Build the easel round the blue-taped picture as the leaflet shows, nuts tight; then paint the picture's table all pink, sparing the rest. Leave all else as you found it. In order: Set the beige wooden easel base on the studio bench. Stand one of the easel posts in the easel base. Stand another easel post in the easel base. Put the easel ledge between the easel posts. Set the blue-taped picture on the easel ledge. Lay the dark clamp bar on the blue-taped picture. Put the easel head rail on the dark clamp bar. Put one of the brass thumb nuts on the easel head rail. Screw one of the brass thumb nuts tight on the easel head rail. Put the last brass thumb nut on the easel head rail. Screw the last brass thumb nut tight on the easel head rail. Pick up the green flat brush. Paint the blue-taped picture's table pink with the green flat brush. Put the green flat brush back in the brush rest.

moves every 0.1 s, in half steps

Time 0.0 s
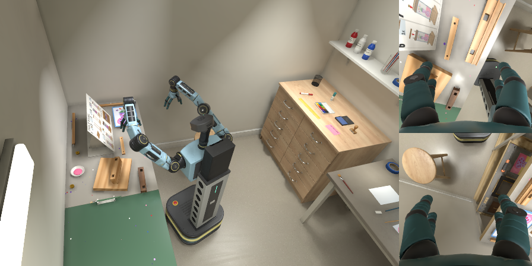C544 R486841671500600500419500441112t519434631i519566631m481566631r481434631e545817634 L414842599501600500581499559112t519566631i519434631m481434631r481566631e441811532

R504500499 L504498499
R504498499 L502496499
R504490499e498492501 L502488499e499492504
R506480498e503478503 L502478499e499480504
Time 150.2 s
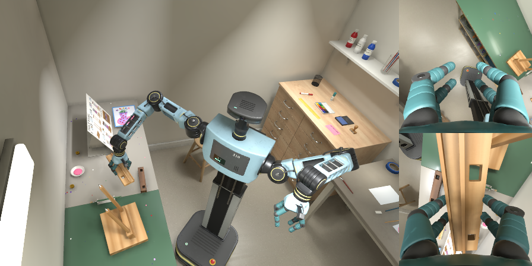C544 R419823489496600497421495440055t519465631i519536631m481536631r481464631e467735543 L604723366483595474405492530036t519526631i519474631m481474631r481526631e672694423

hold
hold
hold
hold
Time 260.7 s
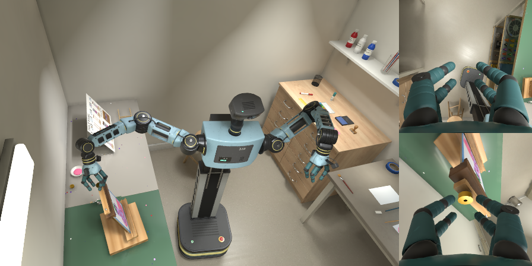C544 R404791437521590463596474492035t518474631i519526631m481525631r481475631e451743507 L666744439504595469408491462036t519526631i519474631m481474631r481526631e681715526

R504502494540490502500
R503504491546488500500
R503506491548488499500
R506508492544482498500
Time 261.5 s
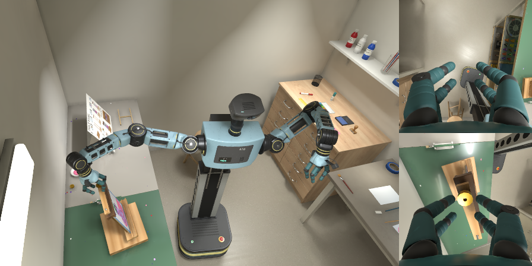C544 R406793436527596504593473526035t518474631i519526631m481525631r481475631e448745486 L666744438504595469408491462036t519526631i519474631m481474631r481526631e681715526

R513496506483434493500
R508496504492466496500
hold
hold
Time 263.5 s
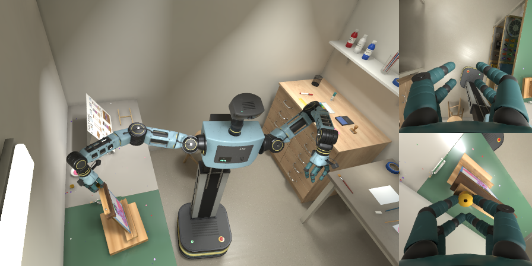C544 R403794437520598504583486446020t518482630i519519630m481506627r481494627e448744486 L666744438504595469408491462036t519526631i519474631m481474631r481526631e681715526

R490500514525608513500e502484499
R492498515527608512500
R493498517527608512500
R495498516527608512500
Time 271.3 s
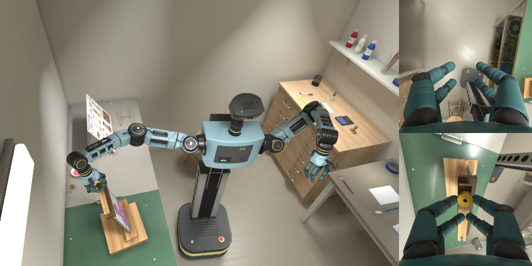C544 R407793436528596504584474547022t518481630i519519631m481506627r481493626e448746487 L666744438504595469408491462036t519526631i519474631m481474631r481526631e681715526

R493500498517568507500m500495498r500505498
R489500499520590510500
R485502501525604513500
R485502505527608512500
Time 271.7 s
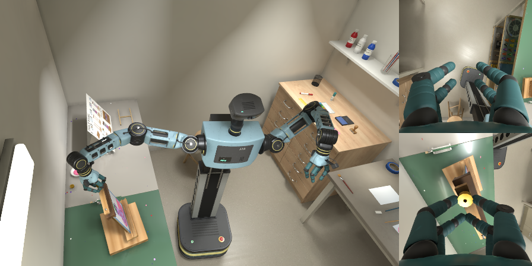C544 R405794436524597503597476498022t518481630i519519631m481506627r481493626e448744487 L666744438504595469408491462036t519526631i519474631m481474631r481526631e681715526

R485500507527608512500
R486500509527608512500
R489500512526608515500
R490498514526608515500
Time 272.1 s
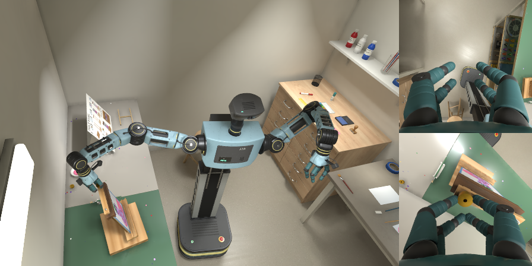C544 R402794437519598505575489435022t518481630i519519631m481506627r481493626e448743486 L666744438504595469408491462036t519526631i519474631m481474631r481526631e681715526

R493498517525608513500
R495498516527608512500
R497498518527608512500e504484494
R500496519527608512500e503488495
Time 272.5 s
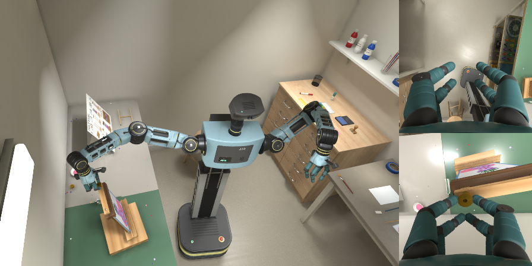C544 R401794440516598510518507402022t518481630i519519631m481506627r481493626e448742486 L666744438504595469408491462036t519526631i519474631m481474631r481526631e681715526

R504496520525610513500e502486499
R506494519525610513500e501490497
R508494518525608513500
R511494515527608512500
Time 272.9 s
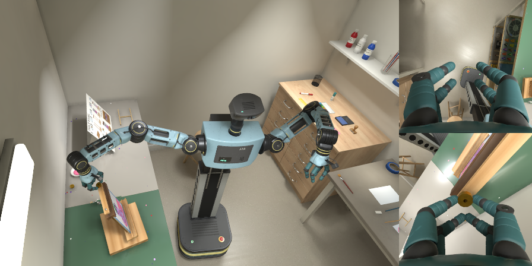C544 R401794443516597515452521415021t518481630i519519631m481506627r481493626e449739486 L666744438504595469408491462036t519526631i519474631m481474631r481526631e681715526

R513494515527608512500
R516494511527608512500
R518494509525608513500
R519494506525608513500
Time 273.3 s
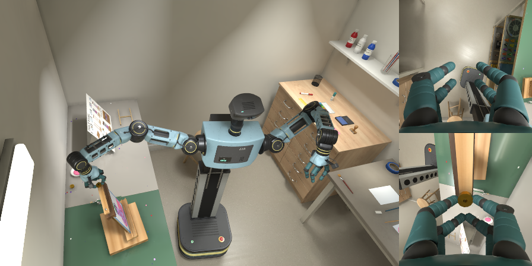C544 R403793445521596519409526468021t518481630i519519631m481506627r481493626e449738485 L666744438504595469408491462036t519526631i519474631m481474631r481526631e681715526

R518494505525608513500
R520494502527610512500e504486494
R518494498527610512500
R517494494527608512500
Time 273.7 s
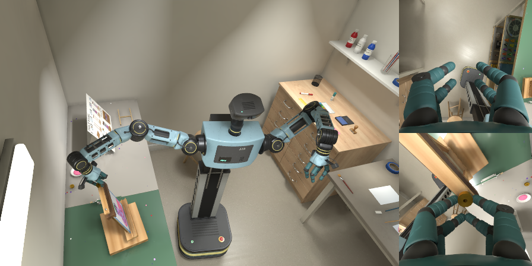C544 R406792445526595519408518536021t518481630i519519631m481506627r481493626e450736485 L666744438504595469408491462036t519526631i519474631m481474631r481526631e681715526

R516496493525608513500
R514496491525608513500
R513498489525608513500
R510498486527608512500
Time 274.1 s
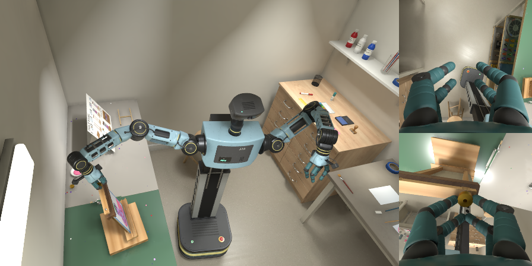C544 R409792443530594515450502587021t518481630i519519631m481506627r481493626e450735484 L666744438504595469408491462036t519526631i519474631m481474631r481526631e681715526

R508498485525606511500
R504500486523596512500e504488492
R502500493515566508500
hold
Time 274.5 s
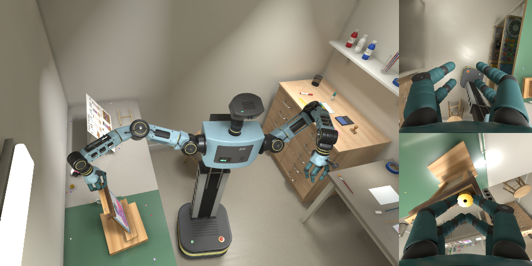C544 R409792440532594511506487599021t518481630i519519631m481506627r481493626e451733483 L666744438504595469408491462036t519526631i519474631m481474631r481526631e681714526

R503498501
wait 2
Rt500508498i500486495m500497499r500504499
Rt500503500i500495499m500499500r500501500
Rt500499500i500501500m500501500r500499500
Rt500497500i500503500m500503500r500497500
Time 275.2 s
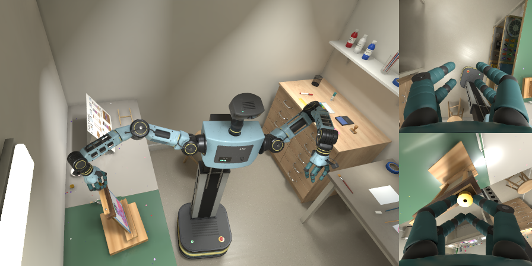C544 R409792440532594510510486598024t518479631i519520631m481507627r481492627e451733483 L666744438504595469408491462036t519526631i519474631m481474631r481526631e681714526

Rt500495500i500505500m500505500r500495500
Rt500494500i500506500m500513502r500488502
Rt500496500i500504500m500514503r500487503
Rt500499500m500513503r500488503
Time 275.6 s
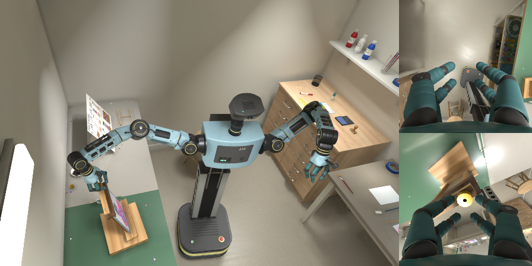C544 R409792440532594510510486598035t518474631i519525631m481519629r481481629e451733483 L666744438504595469408491462036t519526631i519474631m481474631r481526631e681714526

R501498504497494499500r500492502
R501496508490456495500m500505501
R500496513480414490500m500503501r500497501
R497496518473384488500
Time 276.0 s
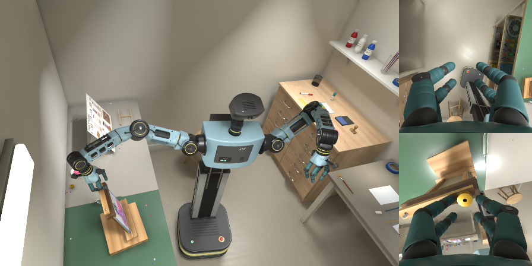C544 R409792441532594513478494597035t518474631i519525631m481525631r481475630e450734483 L666744438504595469408491462036t519526631i519474631m481474631r481526631e681714526

R495498518470374485500
R491500518468372485500
R488500514468372485500
R485500513468372485500e499504503
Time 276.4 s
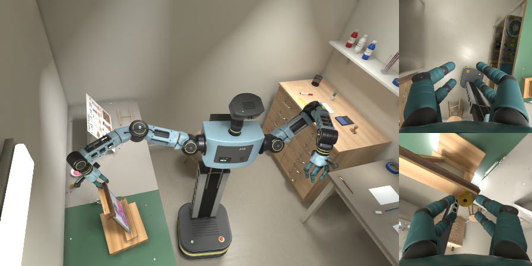C544 R407792444528594518416515552035t518474631i519525631m481525631r481475631e450737484 L666744438504595469408491462036t519526631i519474631m481474631r481526631e681714526

R484502509470372485500
R483502506470372485500
R484504501468372485500
R484504497468372485500
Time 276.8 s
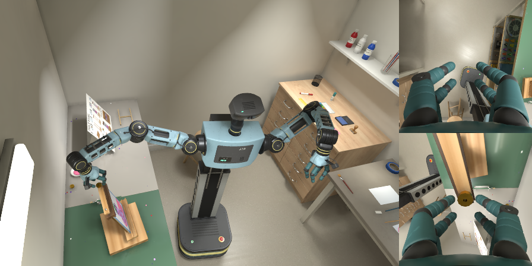C544 R404793445522596519407526473035t518474631i519525631m481525631r481475631e449738484 L666744438504595469408491462036t519526631i519474631m481474631r481526631e681714526

R485504494468372485500
R488504489468372485500
R491502486468372485500
R495502485468372487500
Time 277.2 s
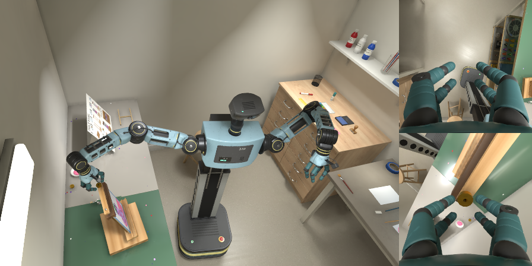C544 R401794442517597515459521411035t518474631i519525631m481525631r481475631e449740485 L666744438504595469408491462036t519526631i519474631m481474631r481526631e681714526

R497502484468372487500
R501500483468372485500
R505500482468372485500
R509498482468372485500
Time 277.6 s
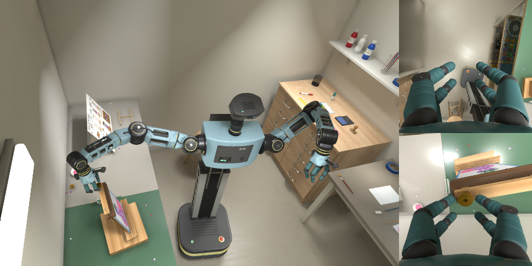C544 R401794439517598508536502407035t518474631i519525631m481525631r481475631e448742486 L666744438504595469408491462036t519526631i519474631m481474631r481526631e681714526

R512498486468372487500
R515496489468372485500
R518496490468372485500
R519496494468372485500
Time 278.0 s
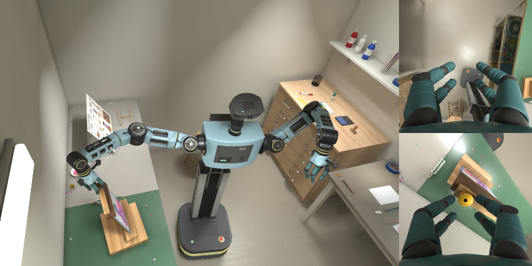C544 R403794436521598503591482462035t518474631i519525631m481525631r481475631e448744486 L666744438504595469408491462036t519526631i519474631m481474631r481526631e681714526

R520494498468372487500
R521494501468372487500
R520494504470380487500
R515496506480416490500
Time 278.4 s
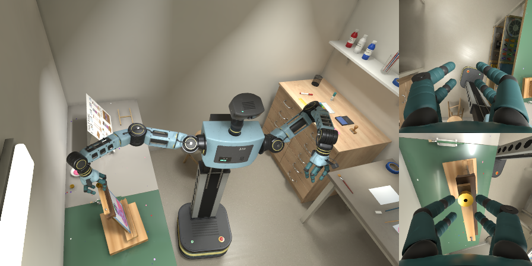C544 R407793436527596503588474539035t518474631i519525631m481525631r481475631e448746487 L666744438504595469408491462036t519526631i519474631m481474631r481526631e681714526

R508496504490458495500
hold
hold
hold
R503498503t500505500i500494500m500494500r500505500
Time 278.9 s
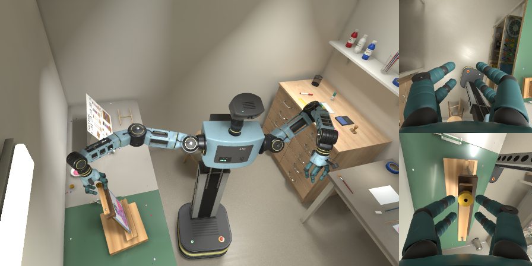C544 R407793436528596504583474549035t518474631i519525631m481525631r481475631e447746486 L666744438504595469408491462036t519526631i519474631m481474631r481526631e681714526

R504498505500500500500t500502500i500498500m500498500r500502500e501490502
Rt500504499i500492498m500492498r500508498
R503498503t501504500i500495500m500495500r500504500
Rr500504500
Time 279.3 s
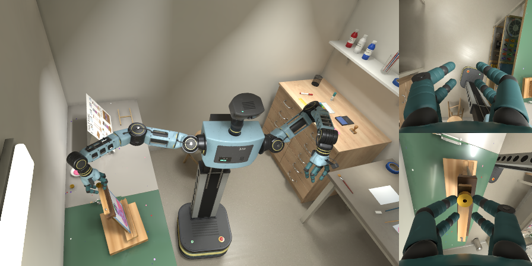C544 R407793437528596504583473549024t518479630i519519631m481519630r481481630e448745487 L666744438504595469408491462036t519526631i519474631m481474631r481526631e681714526

R503498501500504500500i500502501m500497501r500502501
R500500500505518503500t500498500m500496500r500503500
R496500499510540505500m500497500r500504500
R493502498518568509500t500504499i500492498m500494498r500505498
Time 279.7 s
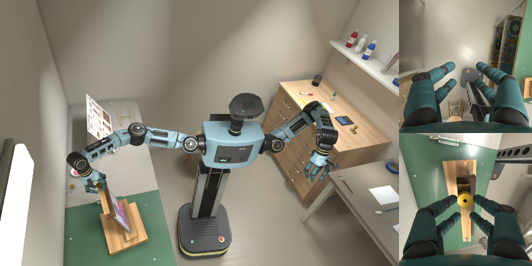C544 R407793436527596504590473534027t519478631i519521631m481515631r481484631e448745487 L666744438504595469408491462036t519526631i519474631m481474631r481526631e681714526

R489502499522590510500t500510497i500484495m500489495r500511496
R488502502525602513500t500513496i500480493m500485493r500514494
R487502504525606513500
R485500507526608515500t500512496r500508497
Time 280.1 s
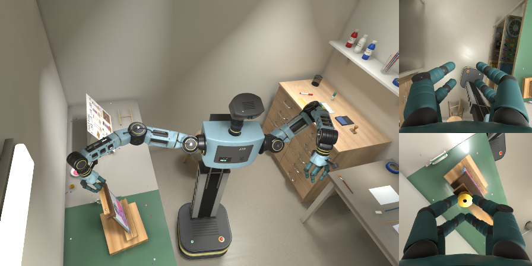C544 R404794436522598504594480471020t519481630i519517631m481505626r481493627e448744487 L666744438504595469408491462036t519526631i519474631m481474631r481526631e681714526

R486500509527608512500m500494498
R487500511527608512500
R490500514525604513500i500482493
R494498513520584510500
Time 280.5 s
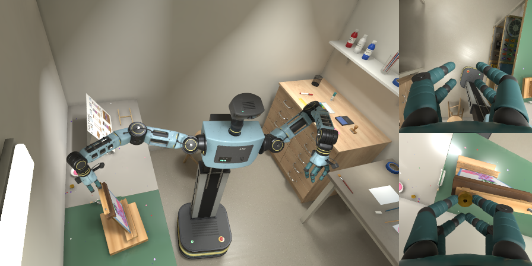C544 R401794438517598507557496418020t519482630i519517631m481505627r481493627e448743486 L666744438504595469408491462036t519526631i519474631m481474631r481526631e681714526

R497498511515560508500
R501498508510544505500
R501498508510538505500
R501498508509536503500
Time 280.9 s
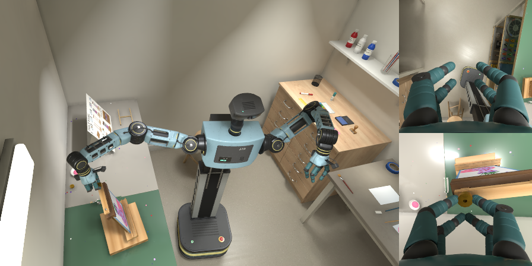C544 R401794439516598509531504405020t519482630i519517631m481505627r481493627e448742486 L666744438504595469408491462036t519526631i519474631m481474631r481526631e681714526

R501498508510538505500
R501498510515560508500
R502496514520580510500e503486497
R502496514518576509500
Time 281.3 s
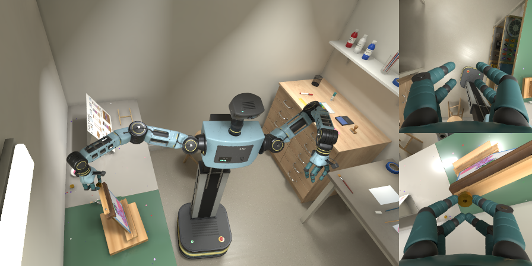C544 R401794441516598513492514401020t519482630i519517631m481505627r481493627e448741486 L666744438504595469408491462036t519526631i519474631m481474631r481526631e681714526

R502496512515558508500
R503496510510542505500
R504498507509536503500
R505496509508536504500
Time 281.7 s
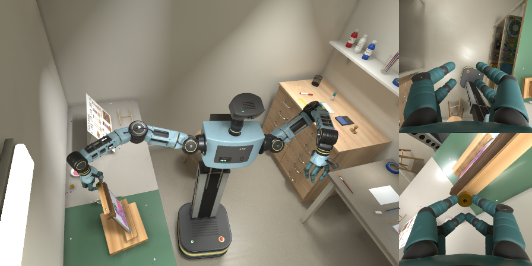C544 R401794442517597515465520408020t519482630i519517631m481505627r481493627e449740486 L666744438504595469408491462036t519526631i519474631m481474631r481526631e681714526

R505496509510540505500
R508496510515560508500
R511494513520584510500
R513494513525600513500
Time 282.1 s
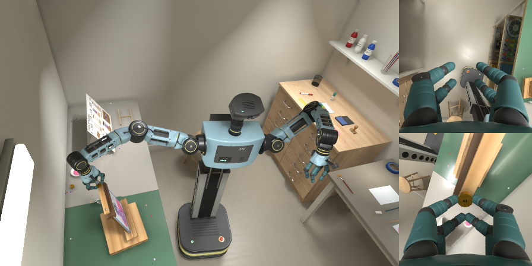C544 R402794444518597517431525432020t519482630i519517631m481505627r481493627e449739486 L666744438504595469408491462036t519526631i519474631m481474631r481526631e681714526

R516494511527608512500
R518494509527608512500
R519494506527608512500e507486496
R501498502497488499500
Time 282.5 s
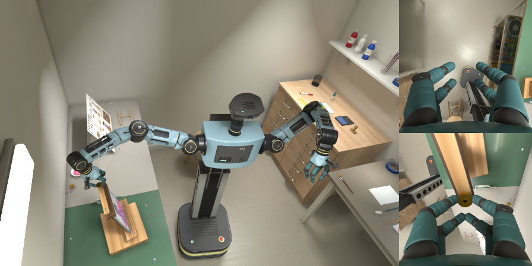C544 R405793445523595520404525491020t519482630i519517631m481505627r481493627e449738485 L666744438504595469408491462036t519526631i519474631m481474631r481526631e681714526

hold
hold
hold
hold
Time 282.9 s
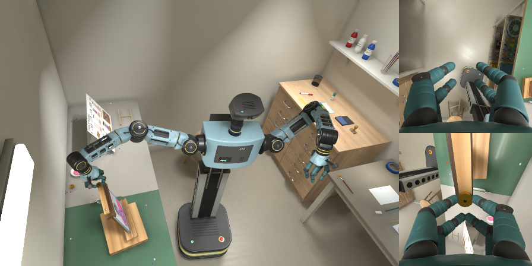C544 R403793445521596520411527464020t519482630i519517631m481505627r481493627e449738485 L666744438504595469408491462036t519526631i519474631m481474631r481526631e681715526

R505498503503520503500
R509496503510542505500
R514496504517570507500
R516494503522590510500
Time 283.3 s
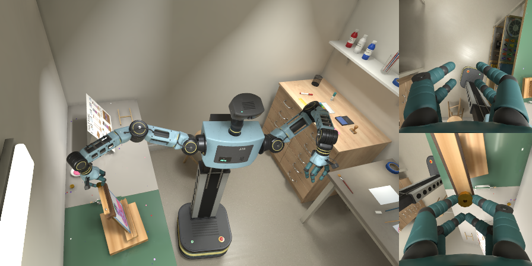C544 R405793445524595520403525493020t519482630i519517631m481505627r481493627e449738485 L666744438504595469408491462036t519526631i519474631m481474631r481526631e681715526

R517494501525602511500
R518494498527606512500
R518496496527608512500
R516496493527608512500
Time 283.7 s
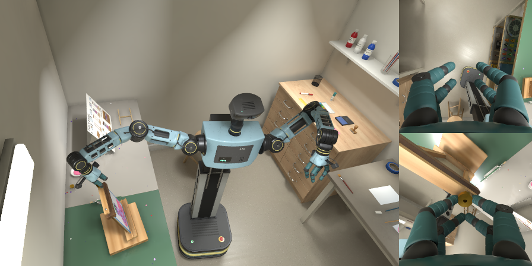C544 R407792444529594518419514557020t519482630i519517631m481505627r481493627e450737484 L666744438504595469408491462036t519526631i519474631m481474631r481526631e681715526

R514496491527608512500
R513498489527608512500
R510498486525610513500
R508500485525608513500
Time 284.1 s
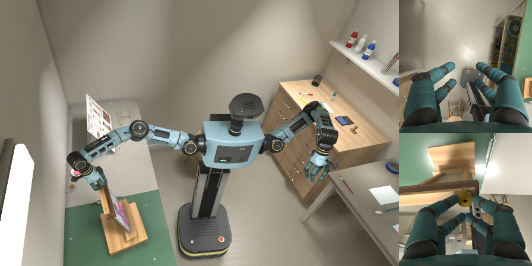C544 R409792442532594513473496596020t519482630i519517631m481505627r481493627e450736484 L666744438504595469408491462036t519526631i519474631m481474631r481526631e681715526

R504500486525602513500
R503500489522590510500
R502500493515560506500
hold
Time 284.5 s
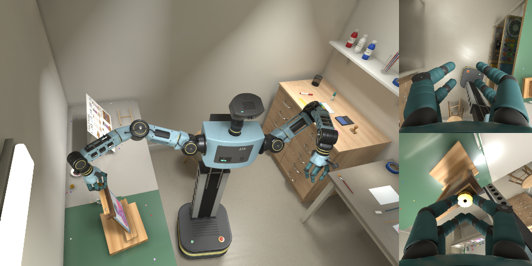C544 R409792440532594509521484596020t519482630i519517631m481505627r481493627e450735484 L666744438504595469408491462036t519526631i519474631m481474631r481526631e681715526

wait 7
Rt500505499i500491497m500497499r500503499
Rt500501500i500501500m500499500r500499500
Rt500498500i500502500m500502500r500498500
Rt500496500i500504500m500504500r500496500
R503500503t500492500i500507500m500513501r500489501
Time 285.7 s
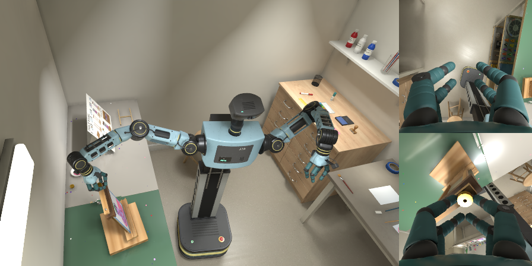C544 R409793439533594509522484596026t519478630i519520631m481508628r481490628e450735484 L666744438504595469408491462036t519526631i519474631m481474631r481526631e681715526

Rt500492500i500507500m500515502r500487502
Rt500497500i500504500m500514503r500487502
Rt500501500m500509502r500491502
R502496506494476500500
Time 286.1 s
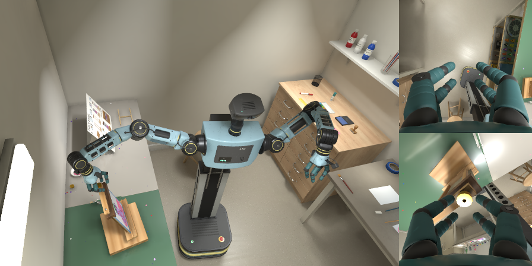C544 R410793440533594509522484596035t519474631i519526631m481523630r481477630e450734484 L666744438504595469408491462036t519526631i519474631m481474631r481526631e681715526

R502494512484434495500m500503501
R499494517476394491500e498504501
R498496520470376487500e497506499
R494498519470370485500m500501500
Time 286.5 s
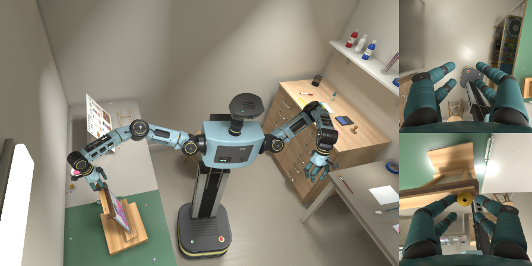C544 R409792442531594514461499592035t519475631i519526631m481525631r481475631e450735484 L666744438504595469408491462036t519526631i519474631m481474631r481526631e681714526

R491500518470370485500
R489500516468368485500
R485500513468368485500
R484502509468368485500
